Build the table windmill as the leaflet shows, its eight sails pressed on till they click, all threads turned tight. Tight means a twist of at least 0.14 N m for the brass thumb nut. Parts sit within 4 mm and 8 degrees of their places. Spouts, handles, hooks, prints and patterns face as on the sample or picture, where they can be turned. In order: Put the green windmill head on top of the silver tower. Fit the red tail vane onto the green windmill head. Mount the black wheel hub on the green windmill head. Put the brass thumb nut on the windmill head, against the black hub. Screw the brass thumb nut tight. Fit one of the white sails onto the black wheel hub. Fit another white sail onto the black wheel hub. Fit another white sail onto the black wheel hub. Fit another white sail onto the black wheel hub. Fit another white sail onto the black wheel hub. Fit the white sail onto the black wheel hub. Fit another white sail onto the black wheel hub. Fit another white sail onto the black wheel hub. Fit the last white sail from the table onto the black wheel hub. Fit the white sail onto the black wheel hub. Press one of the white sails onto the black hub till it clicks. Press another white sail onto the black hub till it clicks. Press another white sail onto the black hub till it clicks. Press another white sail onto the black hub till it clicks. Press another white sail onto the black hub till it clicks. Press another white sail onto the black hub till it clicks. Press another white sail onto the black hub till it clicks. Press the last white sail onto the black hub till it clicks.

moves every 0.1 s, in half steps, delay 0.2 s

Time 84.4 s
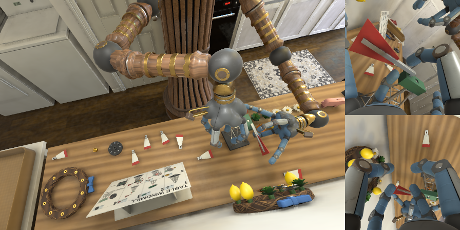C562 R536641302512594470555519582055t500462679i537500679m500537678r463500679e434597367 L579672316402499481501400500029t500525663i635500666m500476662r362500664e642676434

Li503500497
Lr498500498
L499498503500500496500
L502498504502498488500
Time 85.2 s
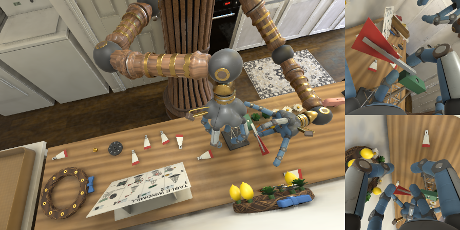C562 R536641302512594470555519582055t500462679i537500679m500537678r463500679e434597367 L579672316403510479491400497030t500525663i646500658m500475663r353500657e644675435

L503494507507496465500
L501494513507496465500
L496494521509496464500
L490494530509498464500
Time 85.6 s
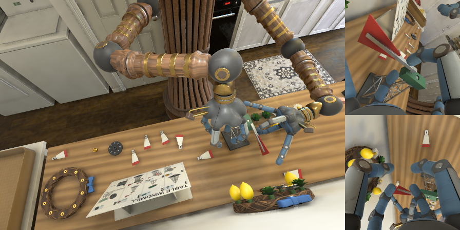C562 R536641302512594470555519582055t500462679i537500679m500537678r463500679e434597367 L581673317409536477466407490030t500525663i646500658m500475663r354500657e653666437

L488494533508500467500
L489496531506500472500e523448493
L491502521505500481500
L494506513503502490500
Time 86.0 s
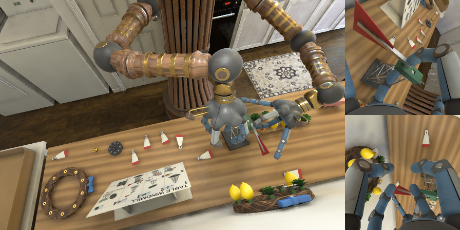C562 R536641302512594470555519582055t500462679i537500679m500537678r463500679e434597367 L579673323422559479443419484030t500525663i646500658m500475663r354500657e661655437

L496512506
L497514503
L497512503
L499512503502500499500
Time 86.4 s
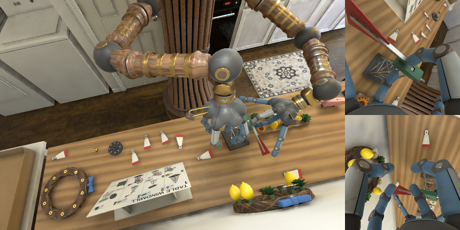C562 R536641302512594470555519582055t500462679i537500679m500537678r463500679e434597367 L579675325426564480438423483030t500525663i646500658m500475663r354500657e663651437

hold
Lt500497500
hold
Lt500496499
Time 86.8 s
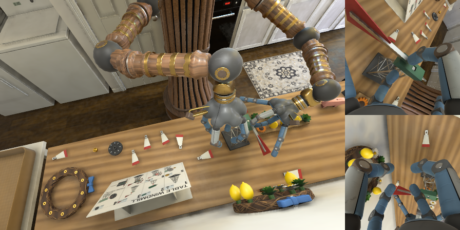C562 R536641302512594470555519582055t500462679i537500679m500537678r463500679e434597367 L579676325426564480439423483033t500527663i646500658m500475663r354500657e663652437

Lt500495499
L494510502
L494512502t500494499
L494514502t500494499
L494516502t500493499
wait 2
L494510502t500492498
L494502502
L494496502t500492498
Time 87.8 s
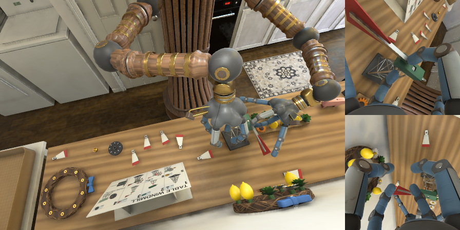C562 R536641302512594470555519582055t500462679i537500679m500537678r463500679e434597367 L579676325425563480439423483033t500527663i646500658m500475663r354500657e663652437

L497490503t500493498
hold
hold
Lt500500499
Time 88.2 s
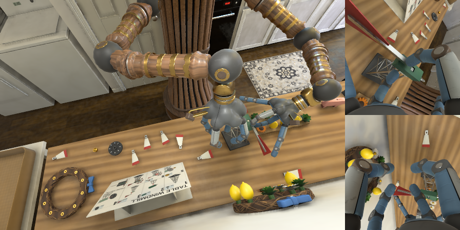C562 R535641302512595470555519582055t500462679i537500679m500537678r463500679e434597367 L579675325426564480438423482027t500521663i646500658m500475663r354500657e663651437

Lt500501499
Lt500503500
Lt500503500
Lt500504501
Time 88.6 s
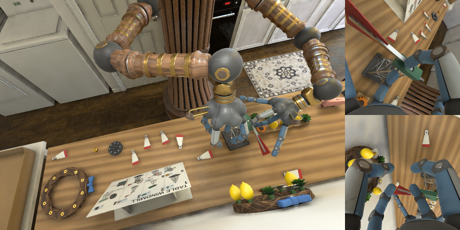C562 R536641302512594470555519582055t500462679i537500679m500537678r463500679e434597367 L579674326426564480438423482025t500520661i646500658m500475663r354500657e663651437

L499496503t500503501
L501486502
L503474503
L509452505e508470493
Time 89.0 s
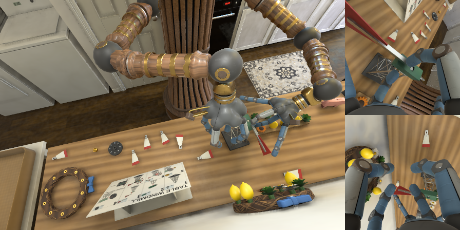C562 R536641302512594470555519582055t500462679i537500679m500537678r463500679e434597367 L579674326426564480438423482029t500524662i646500658m500475663r354500657e663651437

L520434507
L548438513
L575458519
L586478521e521488526
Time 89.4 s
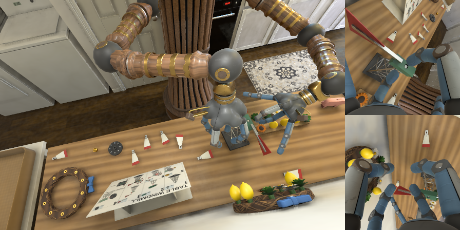C562 R536641302512594470555519582055t500462679i537500679m500537678r463500679e434597367 L582665326426564480438424482030t500524663i646500658m500475663r354500657e665645437

L579492520e518492523
L557498514
L533500508
L513498506
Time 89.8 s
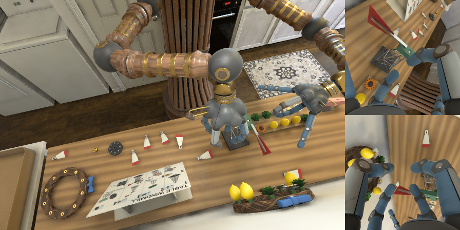C562 R536641302512594470555519582055t500462679i537500679m500537678r463500679e434597367 L599659330426564480438423483030t500524663i646500658m500475663r354500657e671642443

L501498502
hold
hold
hold
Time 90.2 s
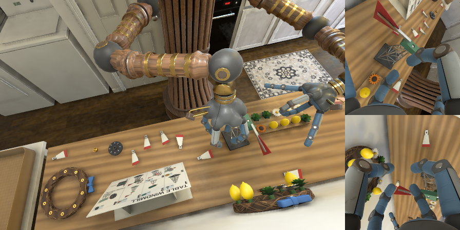C562 R536641302512594470555519582055t500462679i537500679m500537678r463500679e434597367 L604659331426564480438423483030t500524663i646500658m500475663r354500657e671642445

hold
R486504503t500495500i505500501m500505501r495500500
R472510505500502500500t500490500i511500501m500511501r489500500
R449520508501506497500t500489500i512500500m500512500r488500500
R429528511503512497500
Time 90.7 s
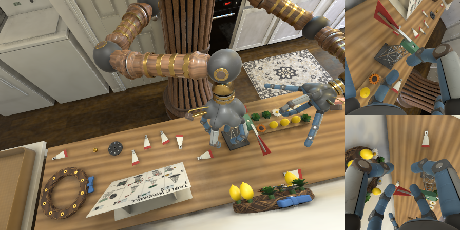C562 R534642302512594470555519582060t500460679i539500679m500540679r460500679e433597367 L604659331426564480438423483030t500524663i646500658m500475663r354500657e671642444

R416536512506522493500e437528519
R412538512510530492500m500502500e434528524
R416536512510534492500t500499500 Le498498494
R425532511510536492500
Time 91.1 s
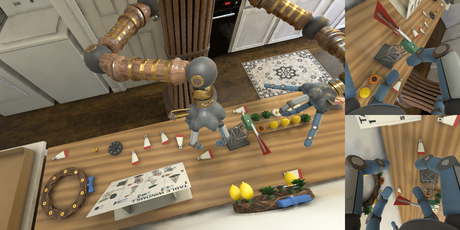C562 R519649304512595471565514574079t500450679i550500679m500550679r450500679e421602370 L604659331426564480438423483030t500524663i646500658m500475663r354500657e671642444

R429528511510536492500
R428534510510536494500
R428530510510536494500 L499498503
R428530510509536494500
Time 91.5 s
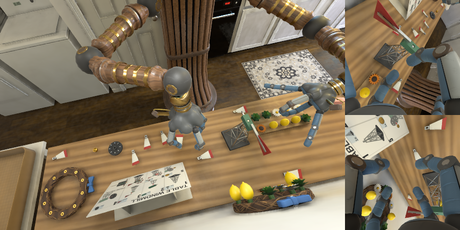C562 R502656306511596475584505554080t500450679i550500679m500550679r450500679e408608376 L604659331426564480438423483030t500524663i646500658m500475663r354500657e672642445

R428530510509536494500
R429530511509536494500e467526524
R429530511509536494500e464520528
R428532510509536496500
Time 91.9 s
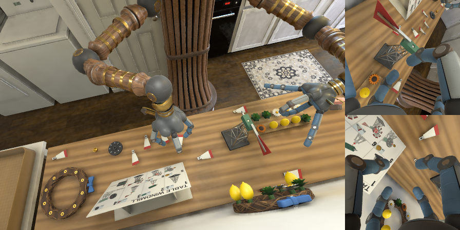C562 R487663308509597478596498529080t500450679i550500679m500550679r450500679e398615382 L604659331426564480438423483030t500524663i646500658m500475663r354500657e672642445

R428532510509538496500
R429532511507538497500
R431532511507536497500
R431530511507536495500e473520528
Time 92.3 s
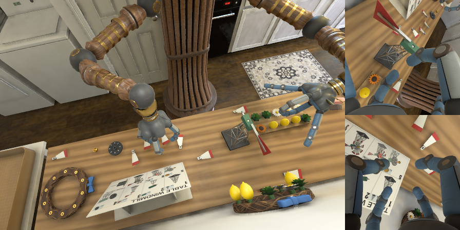C562 R471671310507598482600493501080t500450679i550500679m500550679r450500679e389620389 L604659331426564480438423483030t500524663i646500658m500475663r354500657e672642445

R429530511507536497500e474516528
R429528511507538497500e478520526
R431530511507538497500e480520525
R431532511507536497500
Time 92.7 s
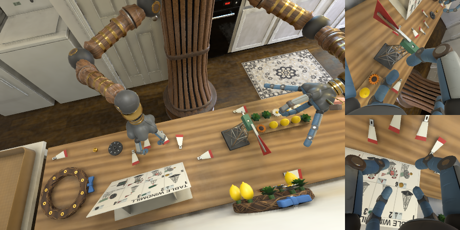C562 R456678312506599486596491473080t500450679i550500679m500550679r450500679e382625397 L604659331426564480438424483030t500524663i646500658m500475663r354500657e672642445

R428530510506536500500
R429530511506538500500
R431530511506538500500e486516523
R431530511506538500500e486512523
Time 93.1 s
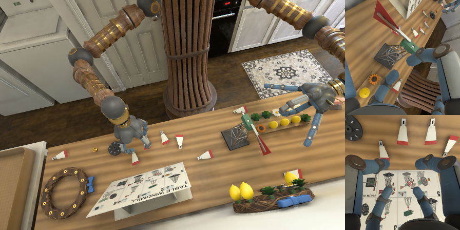C562 R440685314504599490584491446080t500450679i550500679m500550679r450500679e376630404 L604659331426564480438424482030t500524663i646500658m500475663r354500657e672642445

R431530511506536500500e487514522
R431532511506536500500e489518522
R431530511504538500500e490516519
R430530509505538502500
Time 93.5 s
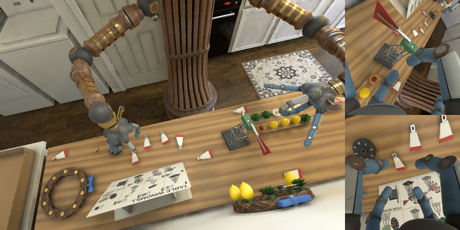C562 R424692316503600494565493424080t500450679i550500679m500550679r450500679e372633411 L604659331426564480438424483030t500524663i646500658m500475663r354500657e671642445

R431530511505538502500
R429532511505536502500
R423540512505536502500
R419550513503532503500e494516517
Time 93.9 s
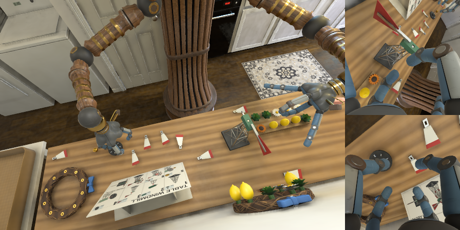C562 R409700318502600498540497408080t500450679i550500679m500550679r450500679e369637416 L604659331426564480438424482030t500524663i646500658m500475663r354500657e672642444

R429556511503522501500
R445556509501512502500
R468546506
R489528505499502503500
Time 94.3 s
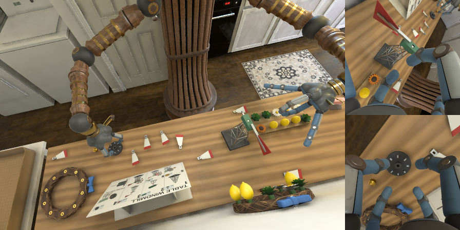C562 R392711320501600501520500402080t500450679i550500679m500550679r450500679e368641421 L603659331426564480438424483030t500524663i646500658m500475663r354500657e671642444

R499512503
hold
hold
hold
